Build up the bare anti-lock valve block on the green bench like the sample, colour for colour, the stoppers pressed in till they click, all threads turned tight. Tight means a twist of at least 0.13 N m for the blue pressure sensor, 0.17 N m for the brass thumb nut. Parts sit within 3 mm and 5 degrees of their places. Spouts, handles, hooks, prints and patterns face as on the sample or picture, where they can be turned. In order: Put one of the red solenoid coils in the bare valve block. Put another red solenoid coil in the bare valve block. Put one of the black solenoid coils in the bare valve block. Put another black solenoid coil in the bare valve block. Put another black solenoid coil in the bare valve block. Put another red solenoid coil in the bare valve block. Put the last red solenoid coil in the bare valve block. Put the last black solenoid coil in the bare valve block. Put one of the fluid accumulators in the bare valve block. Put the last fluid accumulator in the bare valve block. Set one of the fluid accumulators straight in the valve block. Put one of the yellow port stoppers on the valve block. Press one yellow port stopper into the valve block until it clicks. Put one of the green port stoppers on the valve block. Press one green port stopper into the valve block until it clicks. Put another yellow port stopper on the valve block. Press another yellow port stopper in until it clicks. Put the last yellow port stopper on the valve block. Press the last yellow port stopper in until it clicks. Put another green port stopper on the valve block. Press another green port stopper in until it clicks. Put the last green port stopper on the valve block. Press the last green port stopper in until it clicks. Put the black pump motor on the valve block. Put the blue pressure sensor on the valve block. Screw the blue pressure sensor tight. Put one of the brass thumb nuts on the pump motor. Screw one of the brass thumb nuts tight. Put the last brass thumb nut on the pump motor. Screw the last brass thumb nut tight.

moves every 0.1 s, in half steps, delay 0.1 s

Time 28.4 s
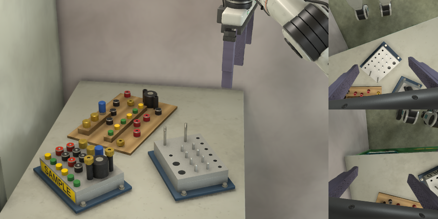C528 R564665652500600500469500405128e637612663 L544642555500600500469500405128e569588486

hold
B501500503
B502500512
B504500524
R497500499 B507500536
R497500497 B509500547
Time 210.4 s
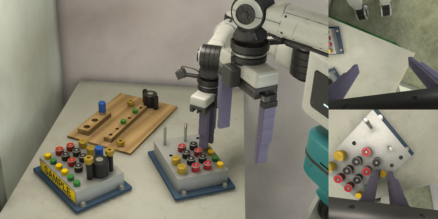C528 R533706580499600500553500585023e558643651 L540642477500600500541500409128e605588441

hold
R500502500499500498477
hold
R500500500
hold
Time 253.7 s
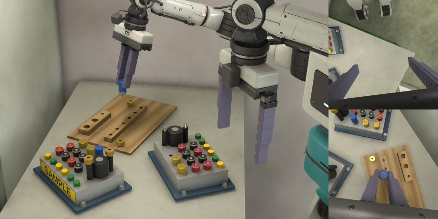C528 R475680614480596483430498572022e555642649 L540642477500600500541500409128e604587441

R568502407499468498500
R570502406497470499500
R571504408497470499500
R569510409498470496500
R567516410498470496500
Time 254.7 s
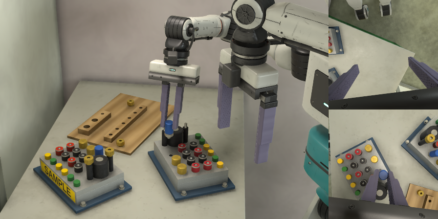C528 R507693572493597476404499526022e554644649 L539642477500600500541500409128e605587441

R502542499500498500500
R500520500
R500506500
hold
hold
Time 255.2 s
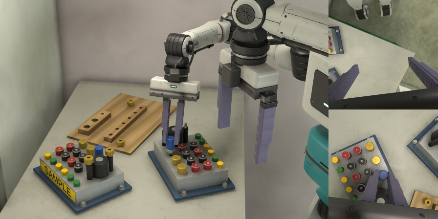C528 R507701571493597475403500524022e555645649 L539642477500600500541500409128e605587441

hold
R501502502
R501504502
R501508502
R500508500
R500508500
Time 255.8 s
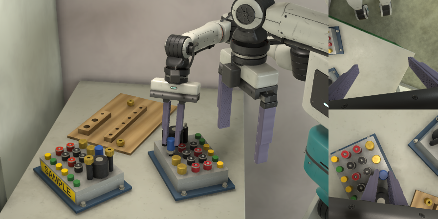C528 R507702572493597475403500524022e555645649 L539642477500600500541500409128e605587441

R500508500
R500508500
R500508500
hold
hold
hold
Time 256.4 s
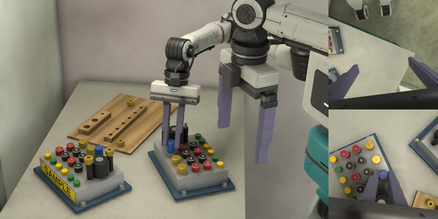C528 R507704572494596475403500524022e556645649 L540642477500600500541500409128e605587441

R498502501500500500510
R498500501500500500508
hold
R500500500503500501500
R502500499514500497500
R502500499526500493500
R499500498532500492500
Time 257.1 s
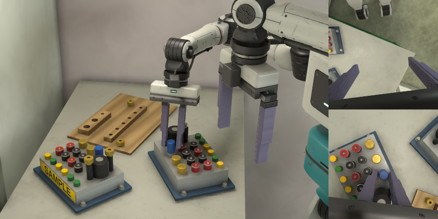C528 R508704572496599484403500524030e550647645 L540642477500600500541500409128e605587441

R500498500532500492500
R500498500520500496500
hold
R501502502502500499500
hold
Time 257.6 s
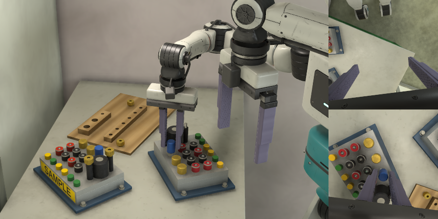C528 R507704572500600500403500524030e542648638 L540642477500600500541500409128e605587441

R500500500
R500500500500494500500
R500500500500456500500
R500500500500416500500
R500500500500400500500
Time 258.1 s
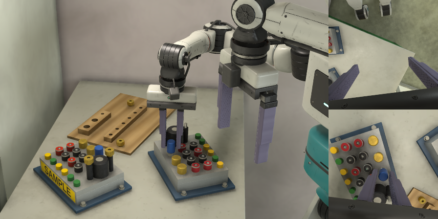C528 R507704572500600500400500492030e542648638 L539642477500600500541500409128e605587441

R500500500500398500500
R500500500500396500500
R500500500500396500500
R500500500500396500500e501494502
R500500500500396500500
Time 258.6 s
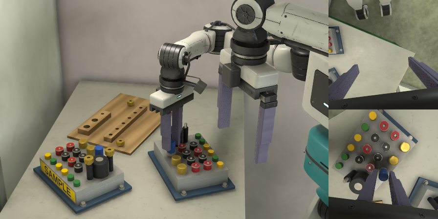C528 R507704572500600500451500413030e542648638 L539642477500600500541500409128e605587441

R500500500500396500500
R500500500500396500500
R500500500500396500500
R500500500501396502500
R500500500501396502500
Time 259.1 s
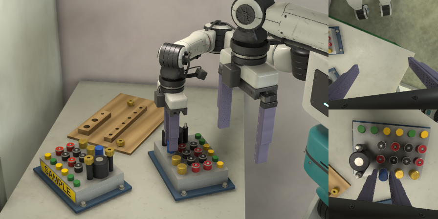C528 R507704572500600500545500411030e542649638 L540642477500600500541500409128e605587441

R500500500500402500500
R500500500500438500500
hold
hold
R500500500500500500488
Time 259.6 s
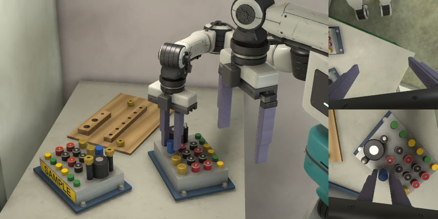C528 R507704572500600499581500441030e542649638 L539642477500600500541500409128e605587441

hold
hold
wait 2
R500500500
R500500500500508500500
R500500500500546500500e501496502
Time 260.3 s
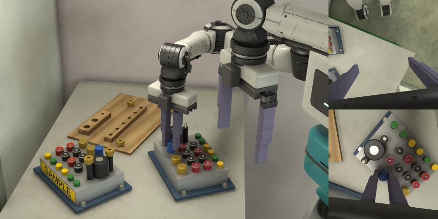C528 R507704572500600500579500439022e542649638 L540642477500600500541500409128e605587441

R500500500500588500500
R500500500500608500500
R500500500500610500500
R500500500499610498500
R500500500499610498500e501496502
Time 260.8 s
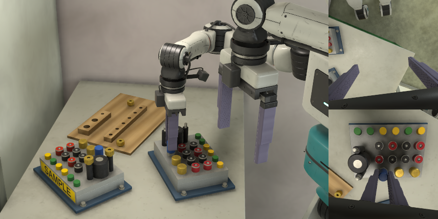C528 R507704572500600500497500400022e542649638 L540642477500600500541500409128e605587441

R500500500500610500500
R500500500500612500500
R498500501500612500500
R500500500498610501500
R500500500498610501500
